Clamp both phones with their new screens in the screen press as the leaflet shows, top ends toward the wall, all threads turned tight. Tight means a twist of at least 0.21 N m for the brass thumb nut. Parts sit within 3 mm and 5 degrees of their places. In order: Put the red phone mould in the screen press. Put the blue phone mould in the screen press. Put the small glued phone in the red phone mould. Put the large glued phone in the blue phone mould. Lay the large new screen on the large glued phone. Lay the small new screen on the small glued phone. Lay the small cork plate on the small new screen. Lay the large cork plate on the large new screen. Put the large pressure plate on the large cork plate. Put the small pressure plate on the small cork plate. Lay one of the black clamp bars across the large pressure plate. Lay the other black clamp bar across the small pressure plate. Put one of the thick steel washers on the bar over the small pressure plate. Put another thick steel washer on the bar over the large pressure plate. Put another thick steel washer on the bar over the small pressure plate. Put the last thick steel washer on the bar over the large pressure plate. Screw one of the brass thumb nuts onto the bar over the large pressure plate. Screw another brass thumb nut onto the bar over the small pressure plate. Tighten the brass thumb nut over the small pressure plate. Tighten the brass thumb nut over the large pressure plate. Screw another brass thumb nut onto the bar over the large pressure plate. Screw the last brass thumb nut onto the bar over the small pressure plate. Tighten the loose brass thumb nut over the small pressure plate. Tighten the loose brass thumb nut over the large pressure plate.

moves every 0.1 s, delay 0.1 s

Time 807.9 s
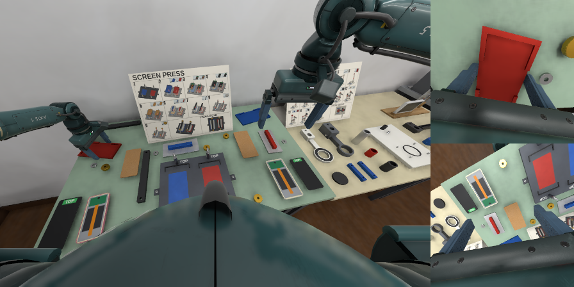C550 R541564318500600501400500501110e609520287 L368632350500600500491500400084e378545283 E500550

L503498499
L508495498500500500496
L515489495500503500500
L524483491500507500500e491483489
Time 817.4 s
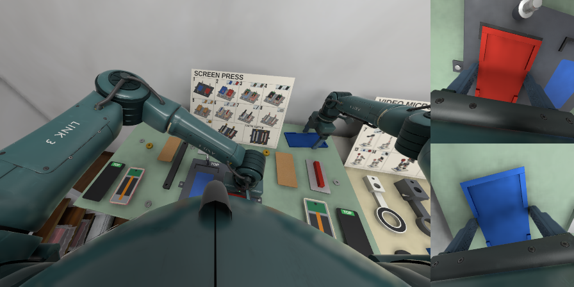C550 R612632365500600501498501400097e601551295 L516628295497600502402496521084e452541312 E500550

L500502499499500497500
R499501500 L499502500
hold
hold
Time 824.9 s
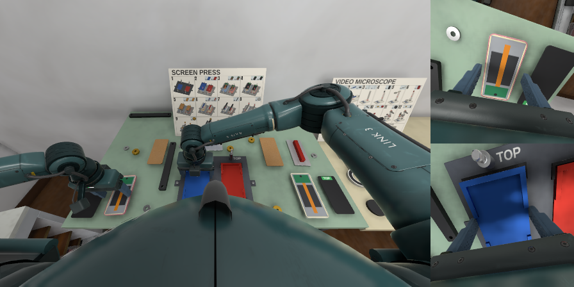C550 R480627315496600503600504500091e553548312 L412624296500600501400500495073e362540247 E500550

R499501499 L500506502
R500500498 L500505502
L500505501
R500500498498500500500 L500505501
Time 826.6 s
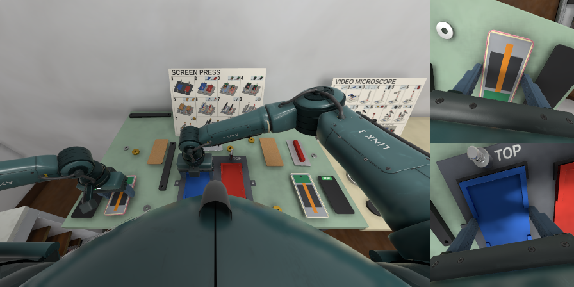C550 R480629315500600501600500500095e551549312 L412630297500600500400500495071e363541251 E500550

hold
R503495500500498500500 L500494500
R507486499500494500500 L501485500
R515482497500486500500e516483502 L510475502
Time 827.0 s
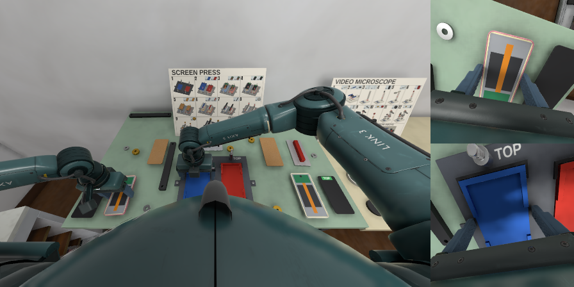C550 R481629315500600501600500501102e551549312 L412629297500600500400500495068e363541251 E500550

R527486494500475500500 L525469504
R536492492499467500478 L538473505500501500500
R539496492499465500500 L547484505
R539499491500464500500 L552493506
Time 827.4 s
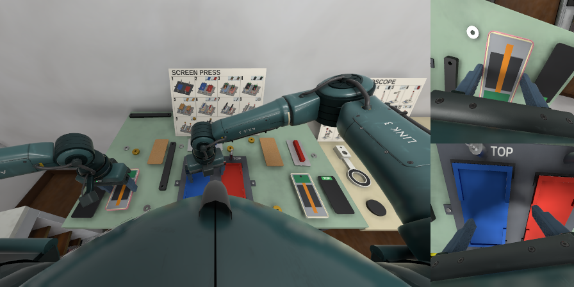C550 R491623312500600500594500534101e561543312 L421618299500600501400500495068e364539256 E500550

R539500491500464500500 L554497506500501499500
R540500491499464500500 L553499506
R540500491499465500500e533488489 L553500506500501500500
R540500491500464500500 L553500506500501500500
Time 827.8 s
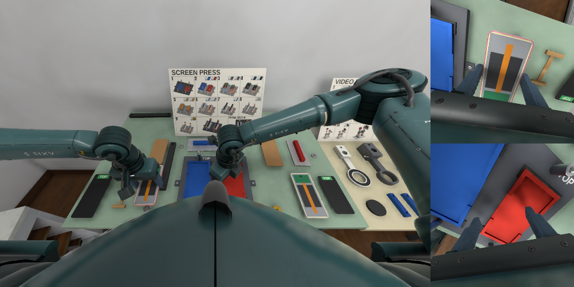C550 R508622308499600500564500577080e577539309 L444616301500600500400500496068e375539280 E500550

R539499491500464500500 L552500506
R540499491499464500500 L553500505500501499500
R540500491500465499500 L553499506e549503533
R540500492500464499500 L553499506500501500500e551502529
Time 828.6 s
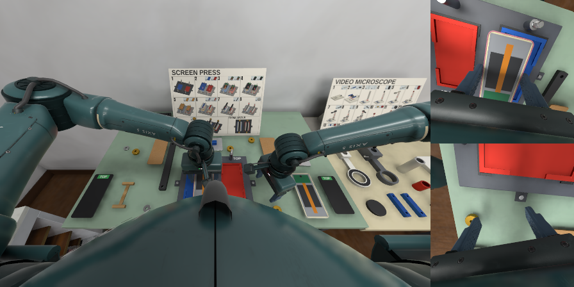C550 R543622301500600500463500593080e609534290 L490616306499600500400499499068e418543310 E500550

R540500493500464500500e531508455 L550510506500501499500
R541500493500463500500e528507453 L539515505
R540500493500464499500e523504452 L522519503501501500500
R539500493500464499500e519505451 L508517501
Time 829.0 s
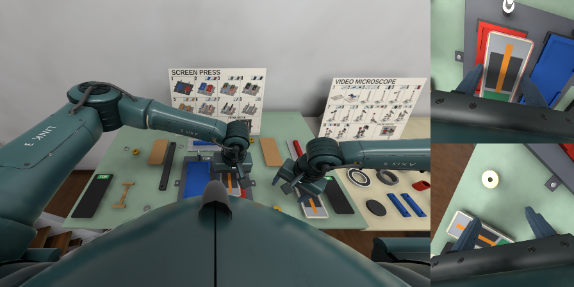C550 R560622297500600500420500560080e623538269 L511620308500600500400500500068e438547313 E500550

R539500494500464500500e515506451
R535500494500468500500
R526500495500476500500
R515499498500485500500
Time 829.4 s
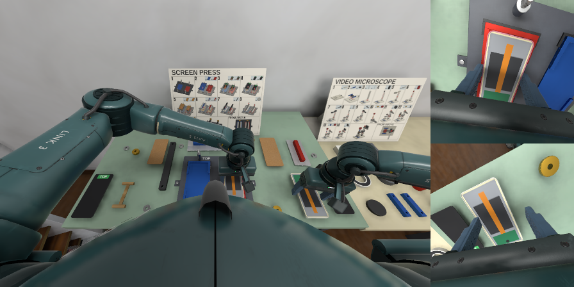C550 R577622294500600500401500514080e630540249 L513624308500600501400500501068e441550312 E500550

R506500500500493499500
R502500500
L500500500
hold
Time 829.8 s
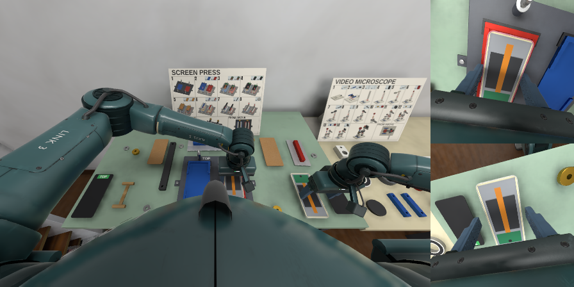C550 R581622294501600500400501500080e631540245 L513624308500600501400500501068e441550312 E500550

L500500501501500501500
R499501501 L499501501502500505500
R499503501 L499502501502500506500
R500504501 L499503500
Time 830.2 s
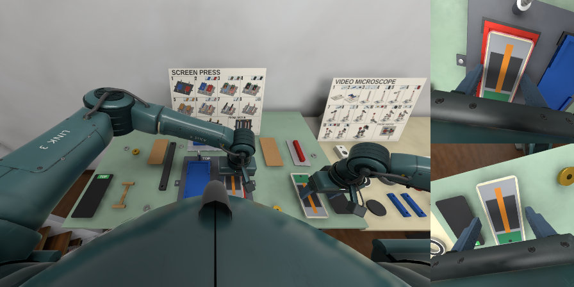C550 R581622294501600501400501500080e631540245 L513625308497600502400497500068e443549312 E500550

R500505502 L499504500
R500506503
R500507503500500501500 L501501499
R500508502 L501500498
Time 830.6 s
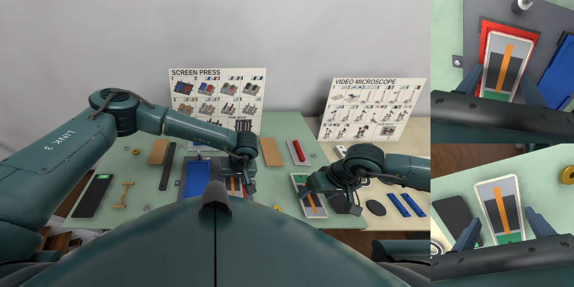C550 R581624295501600500400501500080e631540247 L513626309494600503400494500068e444550312 E500550

R500508501 L500501498499500500500
R500507501 L500501499498500500500
R500506501 L501501499497500500500
R500505500 L502500499
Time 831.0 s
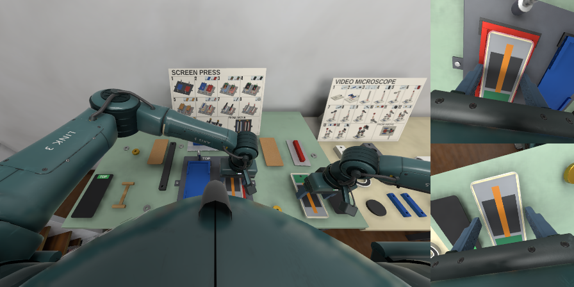C550 R581628295500600500400500500080e630541249 L513627308494600501400494500068e444551312 E500550

R500504500 L502500499500500498500
R500503500 L501501499500500495500
R500502500 L500502500500500494500
R500502500 L499503500
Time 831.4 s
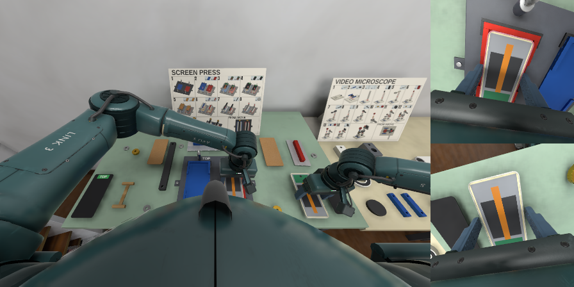C550 R581629295500600500400500500080e630541250 L513627308497600500400497501068e443551312 E500550

hold
hold
hold
R500500500500500500491 L500500500500500500511
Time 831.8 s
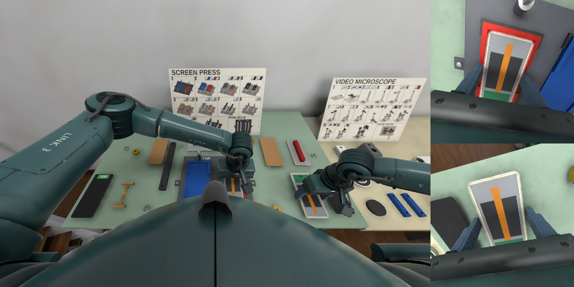C550 R581630295500600500400500500080e630541250 L513628308500600500400500501068e441552312 E500550

hold
hold
hold
R499494500 L498494501
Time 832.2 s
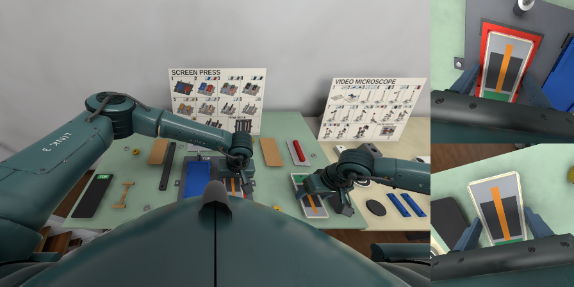C550 R581630295500600500400500500076e630541250 L513628308500600500400500501079e441552312 E500550

R499485500 L496484500
R491475501 L485477499
R478468502 L467477496
R465469504 L453483495
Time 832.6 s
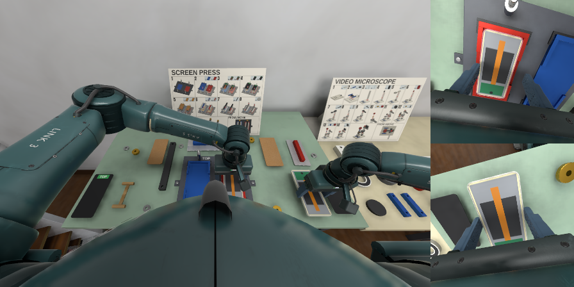C550 R576620296500600500400500500076e630540250 L506619307500600501400500501079e433546312 E500550

R456477506e489491544 L446492494
R451486506e480490554 L444499494
R449491505 L444502494
R449493505 L444503493
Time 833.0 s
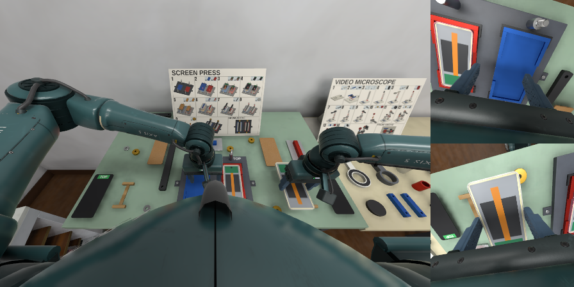C550 R559614298500600500400500500076e625537265 L485618305500600501400500501079e415543309 E500550

R448493506 L444502493
R448494506 L444503493
R448493506e456496545 L444503494
R449493506e452495540 L445502494
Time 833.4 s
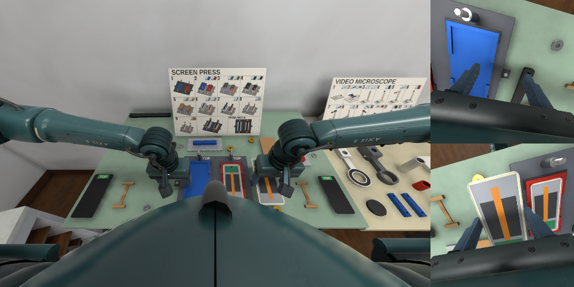C550 R533610301500600500400500500076e605535294 L458619302500600501400500501079e386541292 E500550

R449493506 L445502493
R448494505 L444503493
R448494506 L444503493
R448493506 L444503494
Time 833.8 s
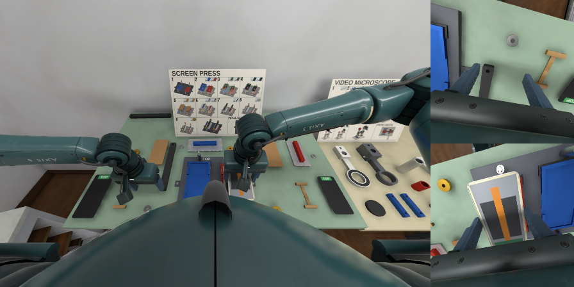C550 R514609303500600500400500500076e589536304 L437621300500600501400500501079e373540276 E500550

R449494506 L444503494
R449500506 L443502494
R450508505 L443502494
R458521504 L444503494e495504450
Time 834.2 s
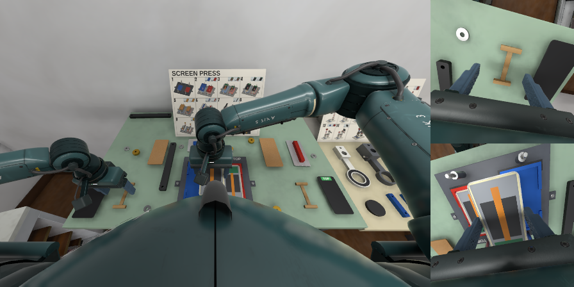C550 R491608306500600500400500500076e567537312 L412622297500600501400500501079e363540250 E500550

R471535504e468519501 L445504493e499505456
R484539502 L452504494e501504466
R494531501 L464504496e501501480
R500520500 L478504498e501501490
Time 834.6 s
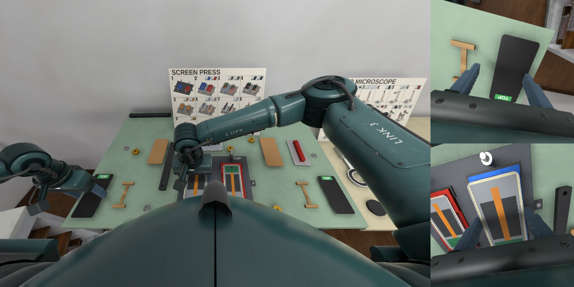C550 R480621307500600500400500500076e552544313 L390622295500600501400500501079e362541231 E500550

R501509500 L491502499
hold
hold
hold
hold
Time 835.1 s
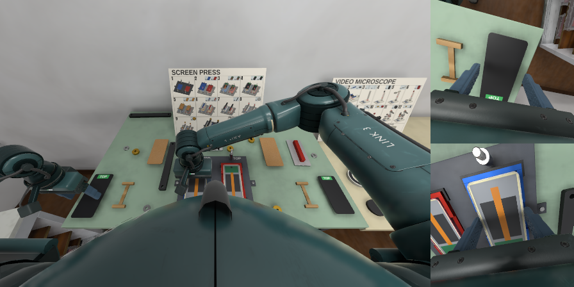C550 R480625307500600500400500500076e551547312 L386623294500600501400500501079e362541228 E500550

R500500502502500503500 L500501500
R499501502503500505500 L500502501
R500502501501500504500 L500503501
R500503500 L500503502
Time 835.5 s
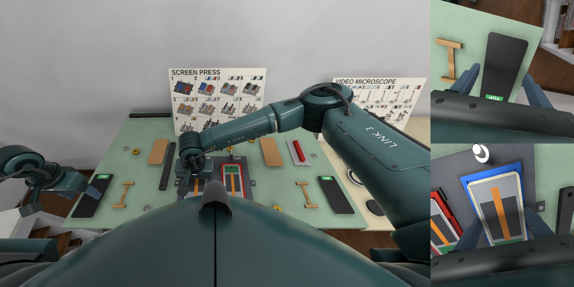C550 R480625307495600503400495500076e553547312 L386624295500600501400500501079e362541228 E500550

R500503500 L500505502
R499502499 L500506502
L500506502
R500500498 L500506503
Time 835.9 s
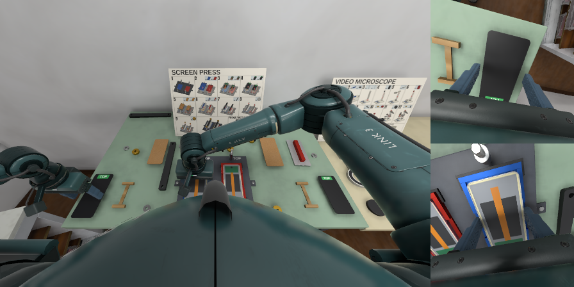C550 R480626307495600502400495500076e553548312 L386626295500600500400500501079e362541230 E500550

R500500499499500500500 L500506502
R500501500498500500500 L500506501
R501501500 L501505501
R503500499 L501504500
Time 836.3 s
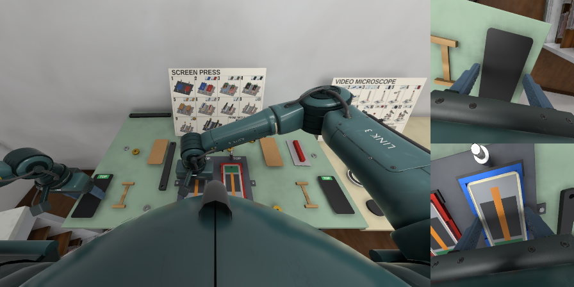C550 R480627307495600500400495500076e553549312 L386629296500600501400500501079e362541233 E500550

R502500499500500497500 L500503500
R500501500500500495500 L499502500
R499502500500500496500 L499502500
R499502501 L500501500
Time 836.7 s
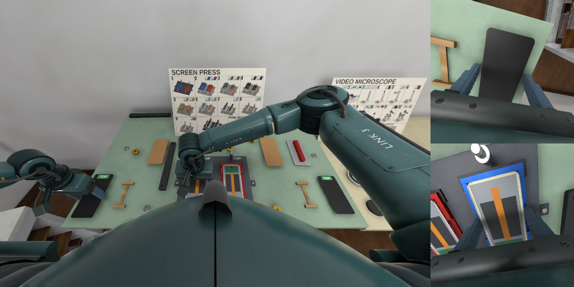C550 R480627307499600500400499501076e552548312 L386630296500600500400500501079e362541234 E500550

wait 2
R500500500
hold
R500500500500500500511 L500500500500500500490
hold
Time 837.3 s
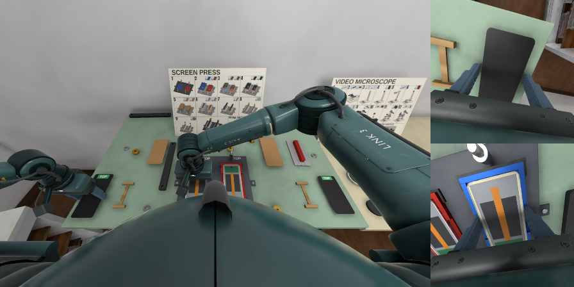C550 R480628307500600500400500501076e551549312 L386630296500600501400500501079e362541234 E500550

hold
hold
R500499500 L501499500
R502490500 L503492501
R508479499500500500483 L508484502
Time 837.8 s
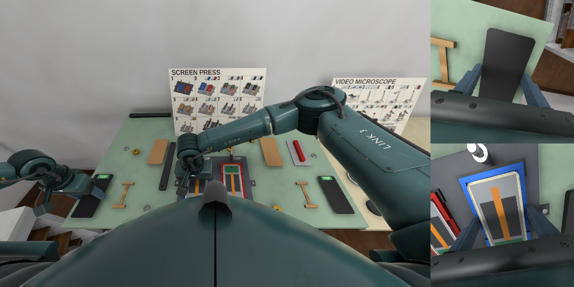C550 R480628307500600500400500500087e551549312 L387630296500600500400500501072e362541234 E500550

R524476498 L524482503
R540480497 L539485504
R551488496 L548490505
R555496495 L551495506
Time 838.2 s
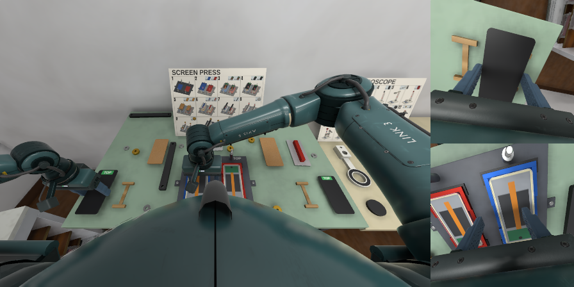C550 R490619306499600501400499500070e562542312 L396623298500600501400500501072e362540237 E500550

R556501495 L552499506e505498546
R556502495 L552500506e509496550
R556502495 L551500507e515497553
R555503494 L551500506e519500552
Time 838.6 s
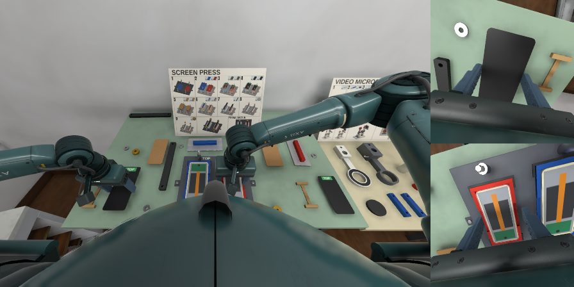C550 R514618304499600501400499500070e585539306 L418622300499600501400499501072e364540256 E500550

R555503495 L551500506e525501553
R555503495 L551500506
R556503495 L551500506
R555502495 L551499506
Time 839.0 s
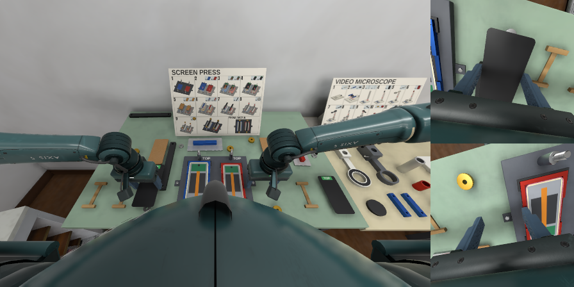C550 R541619301499600501400499500070e613537286 L443622303499600501400499501072e379540284 E500550

R555502495e536498447 L551499506
R555503495e532498444 L550500506
R555503495e527504441 L550501506
R556503495e520507440 L548501506
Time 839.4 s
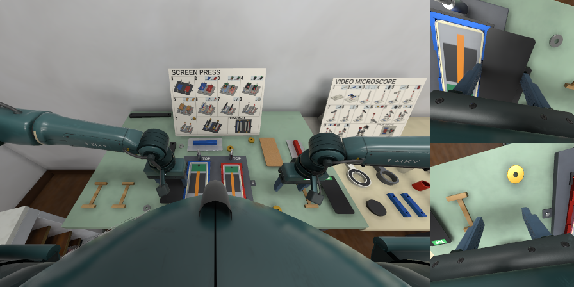C550 R562620299499600501400499500070e624537268 L463622305500600500400500501072e392543297 E500550

R556502496 L537502505
R556502496 L525503503
R555503495 L512502501
R552504495
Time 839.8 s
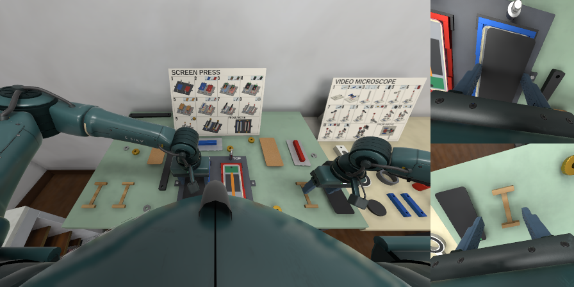C550 R586621297499600501400499501070e631540243 L479623307500600500400500501072e408545306 E500550

R543505496
R529505497
R515503499
hold
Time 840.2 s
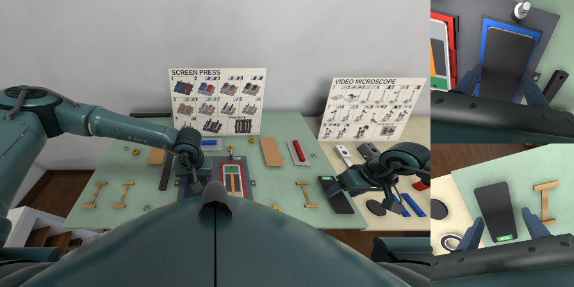C550 R605624295499600500400499501070e631541230 L480623307500600501400500501072e408546306 E500550

hold
hold
hold
R500501501 L500503501502500502500
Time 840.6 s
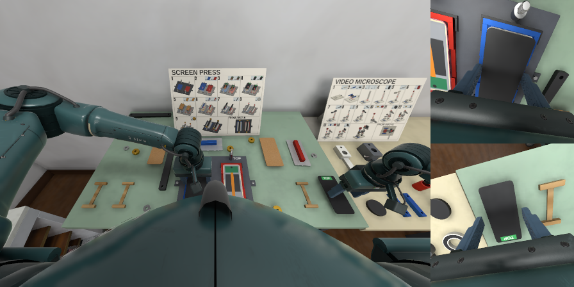C550 R606624295500600500400500501070e631541230 L480623307500600501400500501072e408546306 E500550

R500502502 L499505502503500503500
R500504502 L499505501502500503500
R500506502 L499504500
R501508503
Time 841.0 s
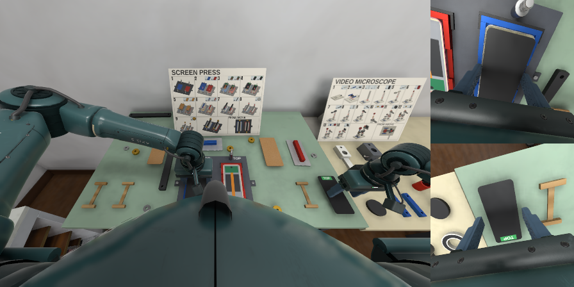C550 R606625296500600500400500500070e631541231 L480625307497600503400497500072e410546307 E500550

R501508503 L500501500
R500508503 L501501500
R500507502 L502501499500500499500
R500506501 L502501499500500498500
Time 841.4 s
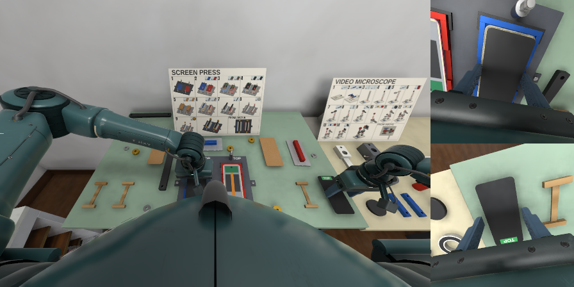C550 R606628297500600500400500500070e631541234 L480626307496600503400496500072e411547307 E500550

R500504500 L500501499500500497500
R500503500
R500502500 L499500500499500499500
hold
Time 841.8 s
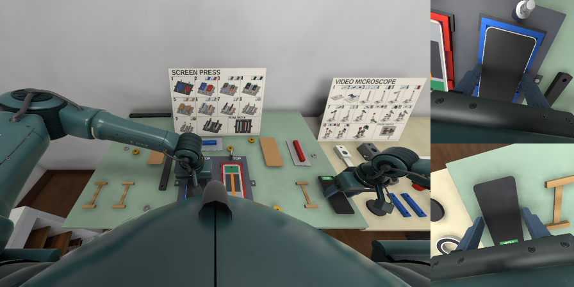C550 R606630297500600500400500500070e631541235 L480626307500600503400500501072e409547306 E500550

hold
R500500500 L500500500
hold
R500500500500500500491 L500500500500500500512
hold
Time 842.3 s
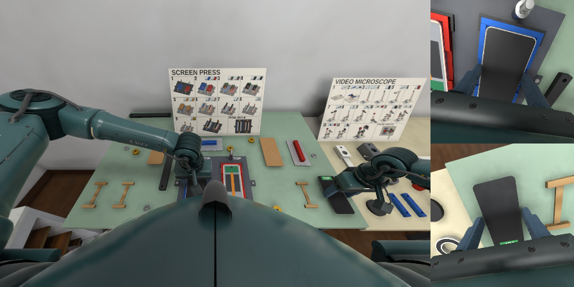C550 R606630297500600500400500500069e631541235 L480626307500600502400500500073e409547306 E500550

hold
hold
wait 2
R497492501 L499493502
R492483501 L494487505
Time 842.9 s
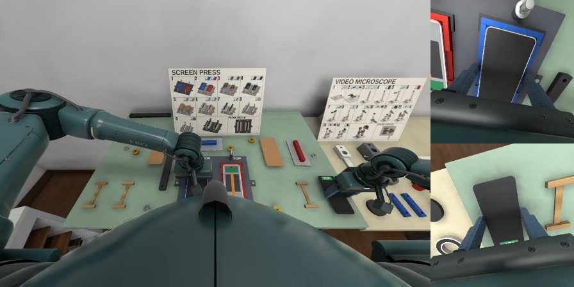C550 R606630297500600500400500500064e631541235 L480626307500600502400500500084e409547306 E500550

R477481503 L481489515
R461485505 L469496524
R452490506 L461500531e473491485
R449495505500500500500 L459501532
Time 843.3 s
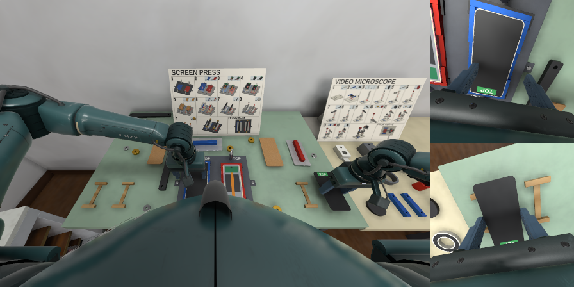C550 R596623299500600501400500500064e631540238 L473622313500600502400500500084e402544303 E500550

R449499506e494496546 L460500532
R449500506e489495550 L460500532499500500485
R449500506 L460500532
R449500506 L460500532
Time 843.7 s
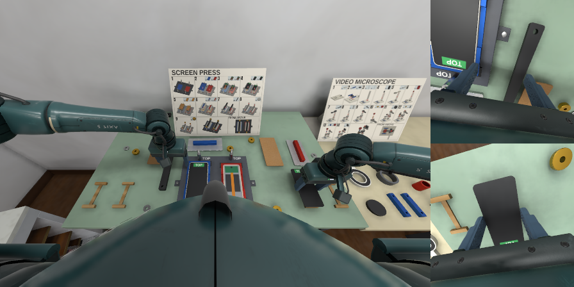C550 R574622301500600501400500500064e628539257 L455622327500600501400500501084e391541296 E500550

R449500506 L460500531
R449500505 L463501529
R449500505e466500548 L471502523
R449499506 L480502516
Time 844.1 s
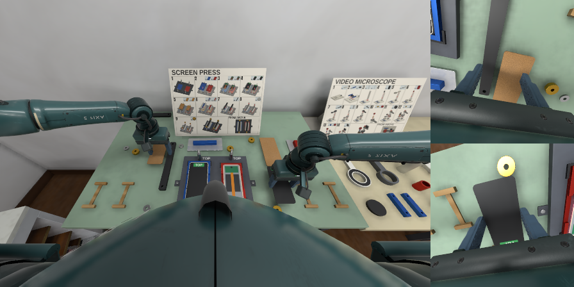C550 R552622304500600501400500500064e618540280 L438622340501600501400501500069e386541292 E500550

R450499507 L490501508
R450500506
R450501506
R452501506
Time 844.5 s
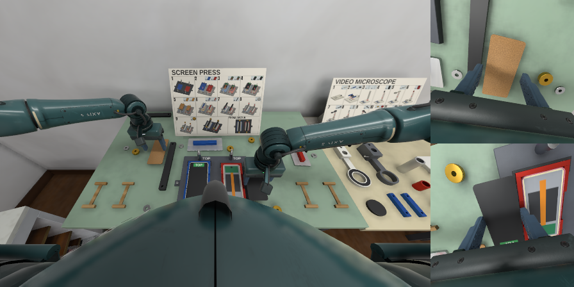C550 R530622306500600500400500501064e600541298 L433623345501600501400501500069e386542292 E500550

R463502504
R476503502
R488502501
hold
